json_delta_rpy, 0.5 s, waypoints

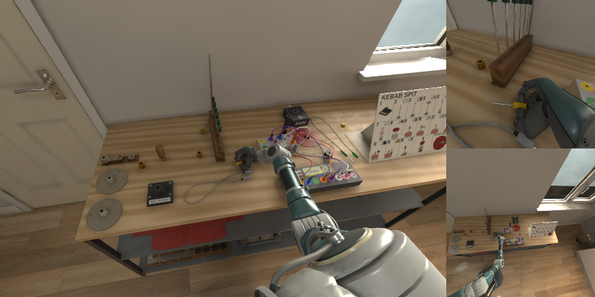R 556 -381 -3, 15 49 -86, 95 -30 -1, 0, tips 17 35 106, 24 56 107, 7 45 63, -10 42 56, -22 41 51. Base. Camera 119 -44 740, 57 -33 -76, -51 -86 0

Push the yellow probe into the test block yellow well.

{"arm": {"position": {"x": -3.8, "y": -7.9, "z": 25.8}, "rotation": {"roll": -7.4, "pitch": 2.5, "yaw": 1.4}, "grip": 0.00, "thumb": {"thumb_x": 1.5, "thumb_y": 8.1, "thumb_z": -4.0}, "index": {"index_x": -4.3, "index_y": -6.8, "index_z": -4.0}, "middle": {"middle_x": 0.0, "middle_y": -0.2, "middle_z": 0.5}, "ring": {"ring_x": 0.2, "ring_y": 1.8, "ring_z": -0.8}, "little": {"little_x": 0.4, "little_y": 0.1, "little_z": -0.2}}, "base": {"forward": -0.1, "left": -0.2, "turn_left": 0.0}}
